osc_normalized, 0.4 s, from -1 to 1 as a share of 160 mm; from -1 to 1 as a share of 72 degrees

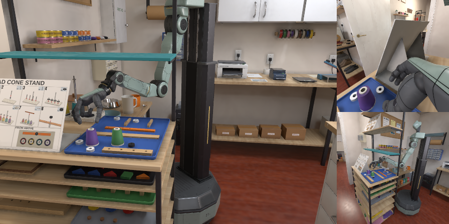R 744 218 945, 30 56 -77, 91 -40 6, 54, tips 19 20 149, 31 92 150, 8 93 150, -13 48 80. Base. Camera 1096 1293 1327, -57 -76 -31, -80 60 0

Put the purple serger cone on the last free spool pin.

[0.098, 0.457, 0.056, 0.030, 0.034, -0.095, 0.06, 0.000, 0.000, 0.000, 0.000, 0.000, 0.000, 0.000, 0.000, 0.000, 0.000, 0.000, 0.000, 0.000, 0.000, 0.000]
